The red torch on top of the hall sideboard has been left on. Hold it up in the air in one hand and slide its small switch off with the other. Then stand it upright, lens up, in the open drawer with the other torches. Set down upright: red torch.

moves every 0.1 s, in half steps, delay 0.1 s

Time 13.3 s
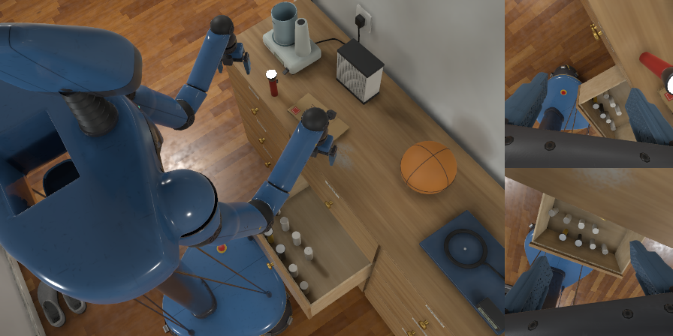C563 R510847433501600501591500458094e464811371 L441847528501600501598499482094e402813462

hold
L503500500500484497500
L509504502501458493497
L513506503501436487500
L515508505499420486495
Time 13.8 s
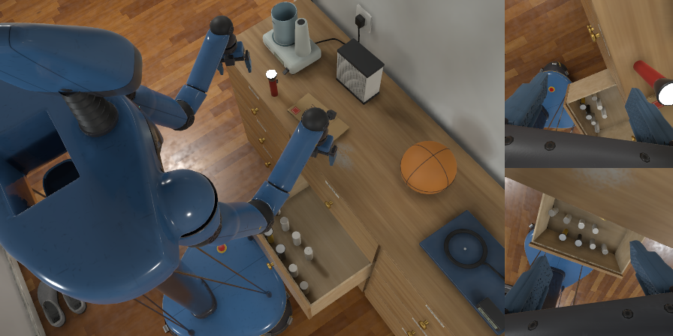C563 R510847433501600501591500458094e464811371 L443848528506600502599494510091e401813461

L516508503498408485500
L517508502494404482500
L517508502492404482500
L516508500487402481496
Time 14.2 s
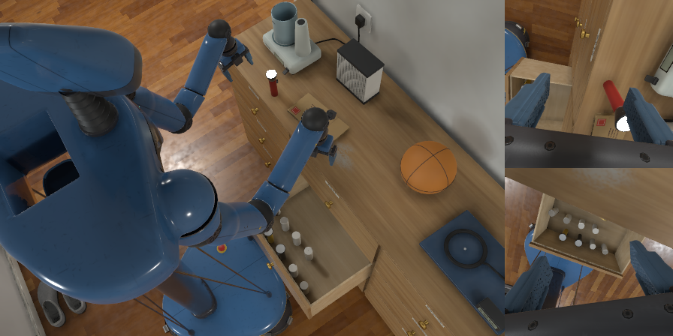C563 R510847433501600501591500458094e464811371 L446850529516599506567485573089e399814459

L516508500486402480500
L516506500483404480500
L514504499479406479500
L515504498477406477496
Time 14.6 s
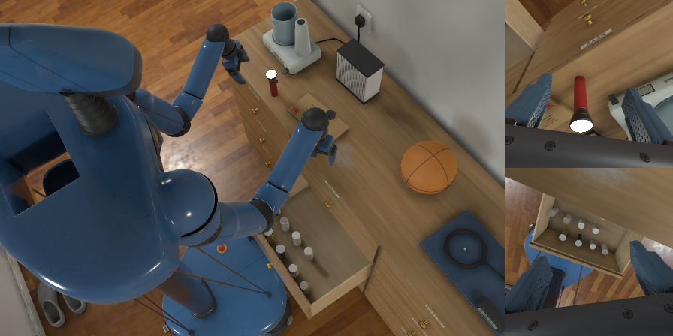C563 R510847433501600501591500458094e464811371 L450851529526596508498492600085e398815457

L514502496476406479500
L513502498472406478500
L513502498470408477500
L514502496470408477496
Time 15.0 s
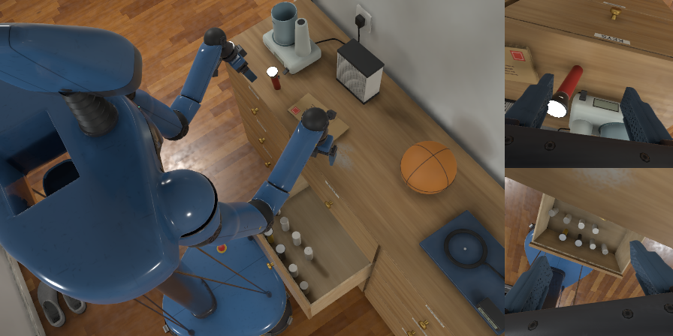C563 R510847433501600501591500458094e464811371 L453852529535593510434517573081e396816454

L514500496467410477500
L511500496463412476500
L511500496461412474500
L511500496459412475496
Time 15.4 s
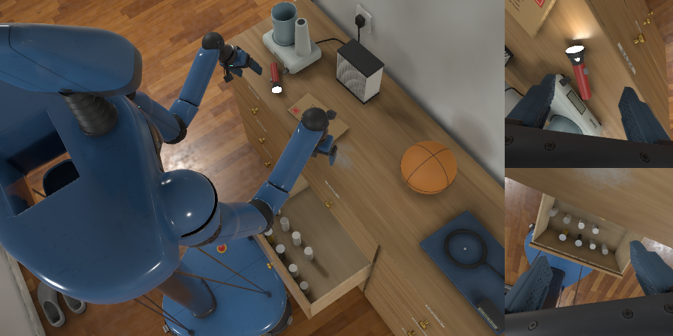C563 R510847433501600501591500458094e464811371 L456852528544589512410543509077e394817451

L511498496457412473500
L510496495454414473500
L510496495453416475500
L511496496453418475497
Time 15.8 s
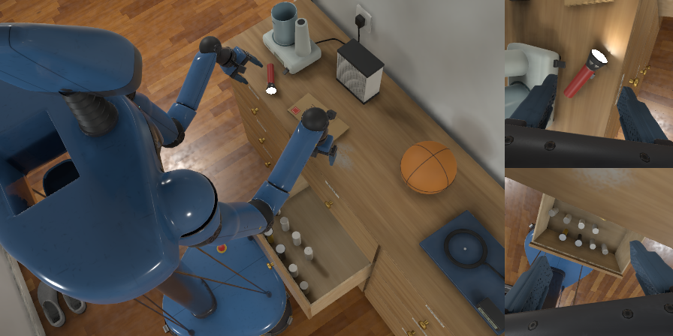C563 R510847433501600501591500458094e464811371 L458852527552584514437549439073e393818449

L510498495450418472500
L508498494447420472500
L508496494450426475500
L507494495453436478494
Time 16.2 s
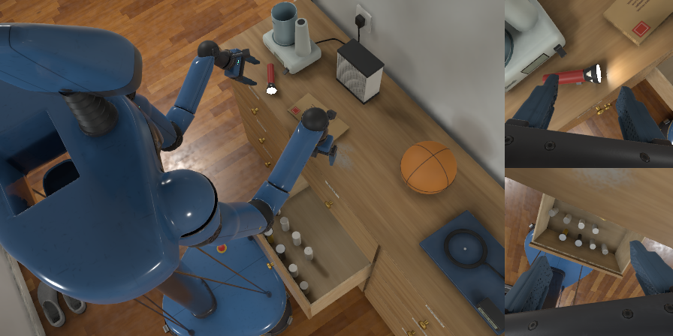C563 R510847433501600501591500458094e464811371 L460851526559579516494524403070e391818446

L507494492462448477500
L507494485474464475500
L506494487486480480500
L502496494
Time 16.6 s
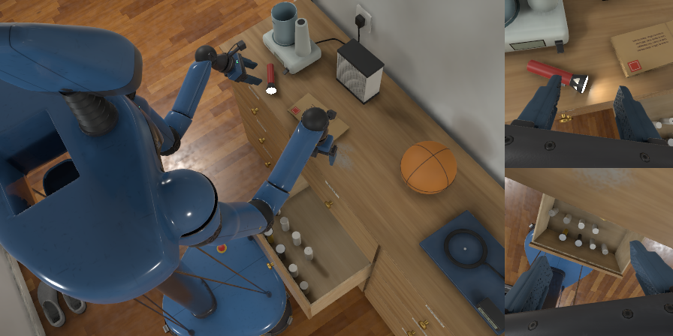C563 R510847433501600501591500458094e464811371 L462850524567572517524501403064e389819442

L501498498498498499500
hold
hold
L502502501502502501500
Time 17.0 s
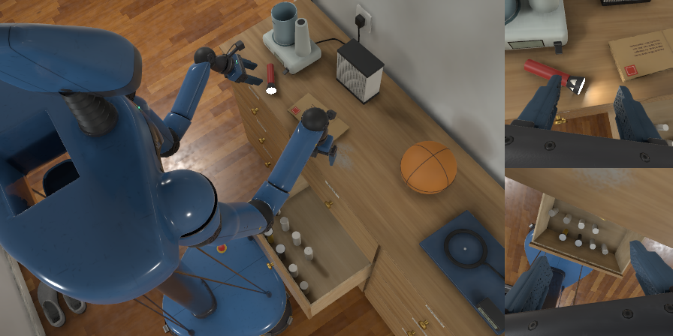C563 R510847433501600501591500458094e464811371 L462850523567572518525500403064e389819442

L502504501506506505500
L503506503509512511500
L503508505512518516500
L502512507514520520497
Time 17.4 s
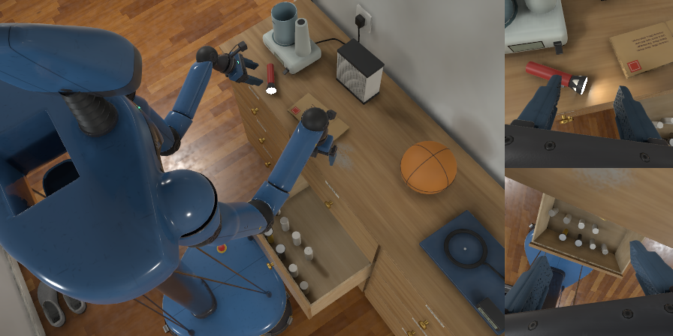C563 R510847433501600501591500458094e464811371 L462852524563576517517508402064e390819444

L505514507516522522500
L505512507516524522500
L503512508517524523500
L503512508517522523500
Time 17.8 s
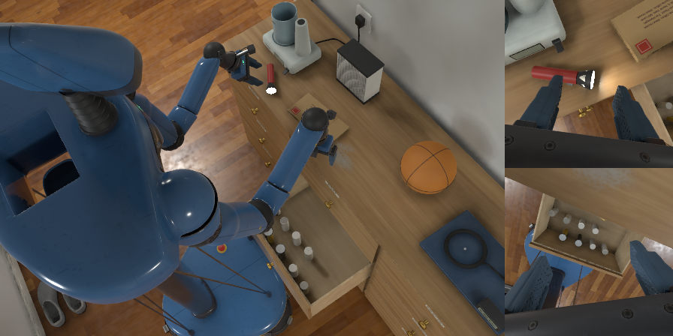C563 R510847433501600501591500458094e464811371 L463855526552584517497521402061e393818448

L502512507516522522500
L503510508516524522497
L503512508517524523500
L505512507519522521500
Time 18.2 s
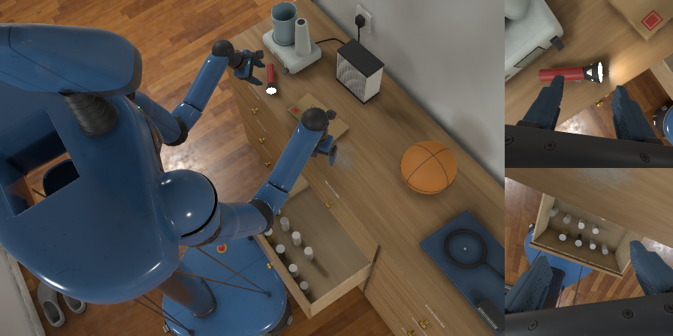C563 R510847433501600501591500458094e464811371 L464857528541589519475531408058e397817451

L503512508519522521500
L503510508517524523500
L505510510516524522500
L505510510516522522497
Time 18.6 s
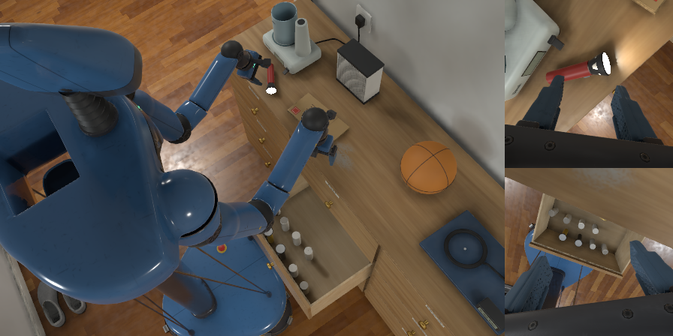C563 R510847433501600501591500458094e464811371 L465860530530592525454537419058e400816452

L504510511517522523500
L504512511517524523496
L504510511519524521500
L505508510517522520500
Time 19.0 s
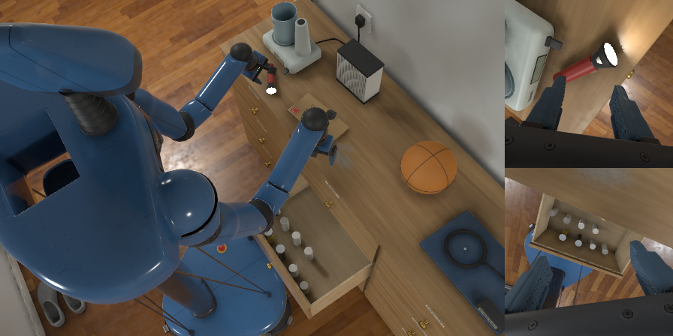C563 R510847433501600501591500458094e464811371 L466863532519592533434537434054e403815453

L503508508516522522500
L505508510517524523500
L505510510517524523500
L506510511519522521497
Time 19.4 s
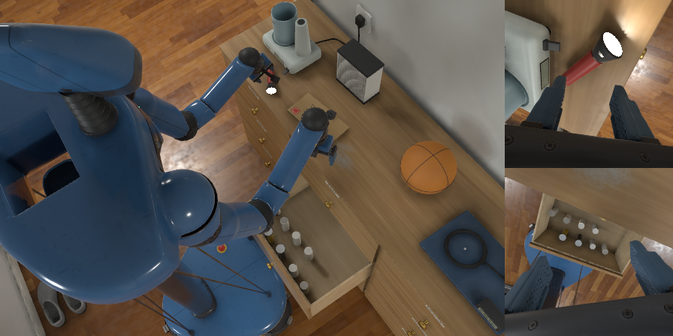C563 R510847433501600501591500458094e464811371 L467865534510590542418531452054e405815453

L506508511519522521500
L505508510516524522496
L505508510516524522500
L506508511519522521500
